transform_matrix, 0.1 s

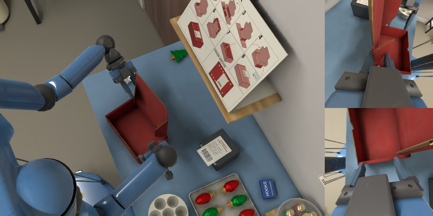R 416 -122 77, 7 47 -88, 99 -13 0, 84. L 531 85 142, -10 -78 -61, -99 12 0, 33. Base. Camera 148 -522 1479, 28 32 -90, 71 -70 -3
right matrix: 0.117 0.991 0.066 0.416 0.875 -0.135 0.466 -0.122 0.470 0.003 -0.883 0.077; gripper: 0.084
left matrix: -0.077 -0.992 -0.097 0.531 -0.608 0.124 -0.784 0.085 0.790 -0.001 -0.613 0.142; gripper: 0.033
base: 0.000 0.000 0.000

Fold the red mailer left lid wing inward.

right matrix: 0.108 0.992 0.059 0.416 0.885 -0.123 0.449 -0.121 0.453 0.003 -0.891 0.066
left matrix: -0.068 -0.993 -0.092 0.533 -0.609 0.114 -0.785 0.083 0.791 0.003 -0.612 0.140; gripper: 0.008
